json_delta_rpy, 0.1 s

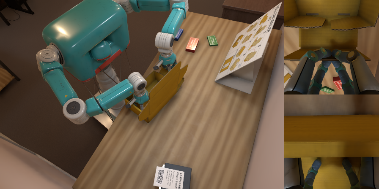R 461 -83 15, 0 2 -100, -69 73 1, 64, tips 0 -39 123, 39 0 123, 0 39 123, -38 0 123. L 467 142 111, 1 15 -99, -72 -69 -11, 5, tips 0 10 123, 10 0 123, 0 -8 123, -8 0 123. Base. Camera 890 -416 939, -43 34 -83, 75 66 -12

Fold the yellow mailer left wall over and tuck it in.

{"left": {"position": {"x": -0.3, "y": -10.1, "z": 4.9}, "rotation": {"roll": 1.3, "pitch": 0.1, "yaw": 0.1}, "grip": 0.00}}
